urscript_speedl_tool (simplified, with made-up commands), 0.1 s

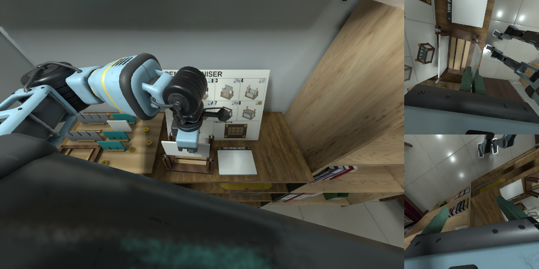R 366 184 57, 0 100 0, -97 0 26, 110. L -31 372 225, 0 100 0, -8 0 -100, 4. Base. Head 15 53. Camera 543, 0 80 60, 100 0 0

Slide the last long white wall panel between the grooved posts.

right: speedl(in_tool([0.000, 0.000, 0.000, 0.00, 0.00, 0.00]), a=5)
right: rq_move(0)
left: speedl(in_tool([-0.007, 0.001, 0.052, 0.00, 0.00, 0.00]), a=5)
left: rq_move(255)
set_base([0.000, 0.000, 0.00])
set_head([0.00, 0.00])
